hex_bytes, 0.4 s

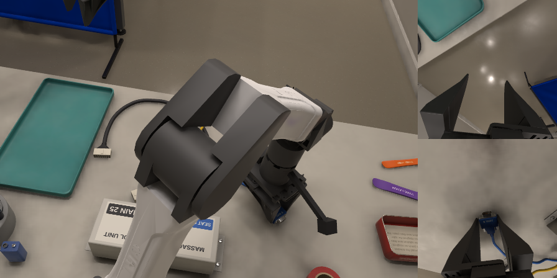R 203 616 334, -1 100 2, -79 0 -62, 38. L -261 500 772, 6 100 5, -69 0 72, 75. Camera 628, 8 77 64, 99 -11 0

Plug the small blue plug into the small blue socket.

7F97DE7AA8197F67FBB4C800800800800800800000
